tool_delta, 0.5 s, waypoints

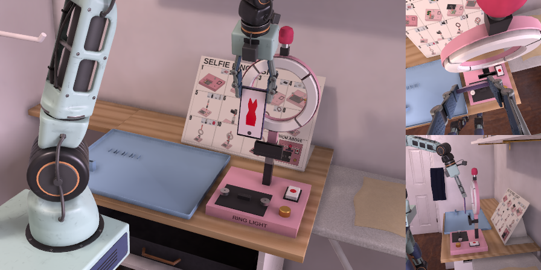R 150 429 1095, 11 94 32, 94 0 -35, 66. Base. Camera 754, 2 45 89, 100 -5 0

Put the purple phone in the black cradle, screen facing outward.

R519549511499500500491 B500500500
